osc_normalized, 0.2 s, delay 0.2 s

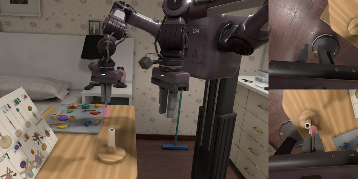R 517 -39 257, 0 -1 -100, 65 -76 1, 9. L 457 282 307, 0 0 -100, 0 -100 0, 26. Base. Camera 823 745 520, -47 -85 -25, -88 48 4

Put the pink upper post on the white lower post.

[-0.005, 0.043, 0.010, -0.011, 0.003, 0.028, 1.00, 0.000, -0.002, 0.001, 0.000, 0.000, 0.000, 0.53, 0.000, 0.000, 0.000]
